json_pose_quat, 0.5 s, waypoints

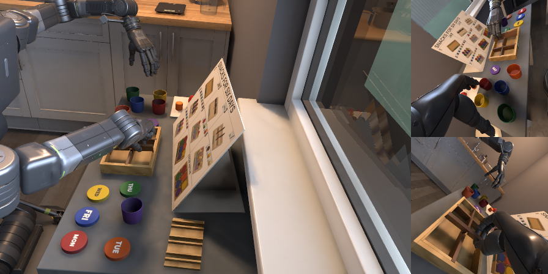R 484 -39 60, 16 27 -95, 0 96 27, 3, tips 16 40 124, 22 58 124, 4 58 122, -10 40 66, -21 39 60. L 441 348 142, 0 0 -100, -65 76 0, 96, tips 15 12 123, 21 -106 124, 4 -106 125, -13 -107 122, -28 -104 102. Base. Camera 597 -821 641, 8 82 -56, 100 -5 8
{"right": {"position": [0.484, -0.039, 0.060], "rotation": [0.078, 0.009, 0.988, 0.135], "gripper": 0.003, "thumb": [0.016, 0.040, 0.124], "index": [0.022, 0.058, 0.124], "middle": [0.004, 0.058, 0.122], "ring": [-0.010, 0.040, 0.066], "little": [-0.021, 0.039, 0.060]}, "left": {"position": [0.441, 0.348, 0.142], "rotation": [0.001, -0.346, 0.938, 0.000], "gripper": 0.096, "thumb": [0.015, 0.012, 0.123], "index": [0.021, -0.106, 0.124], "middle": [0.004, -0.106, 0.125], "ring": [-0.013, -0.107, 0.122], "little": [-0.028, -0.104, 0.102]}, "base": [0.000, 0.000, 0.000]}

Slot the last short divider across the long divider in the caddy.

{"right": {"position": [0.483, -0.041, 0.056], "rotation": [0.059, 0.018, 0.991, 0.121], "gripper": 0.000, "thumb": [0.016, 0.051, 0.119], "index": [0.021, 0.053, 0.121], "middle": [0.004, 0.053, 0.119]}, "left": {"position": [0.441, 0.349, 0.142], "rotation": [0.000, -0.346, 0.938, -0.002]}, "base": [0.000, -0.001, 0.001]}
